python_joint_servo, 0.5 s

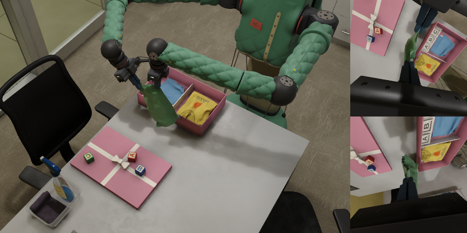R joints 91 59 -84 96 -58 80 123, 790 -303 1047, -9 57 -81, -100 -8 6, 2. L joints 97 7 -82 82 95 -98 -1, 777 -209 1098, 1 -3 -100, -97 -23 0, 2. Torso joints 606. Base. Camera 1670 474 2324, -51 -34 -79, -56 83 1
right.servo_j([1.587, 1.032, -1.461, 1.680, -1.012, 1.394, 2.143])
right.gripper.move(0.002)
left.servo_j([1.687, 0.117, -1.422, 1.426, 1.653, -1.713, -0.014])
left.gripper.move(0.002)
torso.move(0.606)
base.move(0.000, 0.000, 0.000)

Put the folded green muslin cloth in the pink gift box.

right.servo_j([1.669, 1.056, -1.501, 1.744, -1.191, 1.469, 2.233])
left.servo_j([1.667, 0.097, -1.409, 1.423, 1.634, -1.681, -0.149])
left.gripper.move(0.000)
